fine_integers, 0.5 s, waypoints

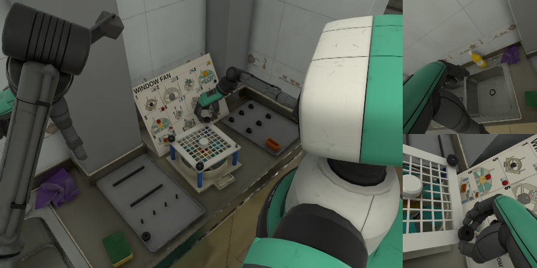R 500 -487 910, 0 0 -100, 83 55 0, 24, tips 15 27 124, 24 68 125, 6 66 125, -10 40 66, -21 39 59. L 425 172 1387, 0 0 -100, -100 0 0, 96, tips 15 12 123, 21 -106 124, 4 -106 125, -13 -107 122, -28 -104 102. Base. Camera 59 356 1719, 35 -64 -69, -87 -49 1
49975,-48724,90966,14832,27650,42,2443,1507,2729,12428,2405,6764,12518,614,6580,12502,-1013,3982,6553,-2141,3911,5934,42485,17240,138654,22208,-22195,2,9600,1508,1203,12308,2108,-10569,12422,400,-10623,12529,-1252,-10688,12155,-2813,-10439,10221,0,0,0

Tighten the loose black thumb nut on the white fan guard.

49936,-48705,91065,22886,21411,76,649,1607,3979,12114,2256,5994,12433,616,6025,12356,-1006,4013,6035,-2043,3964,5552,42377,17240,138697,22209,-22199,12,9600,1508,1203,12308,2108,-10569,12422,399,-10623,12529,-1252,-10688,12155,-2813,-10439,10221,-9,3,6
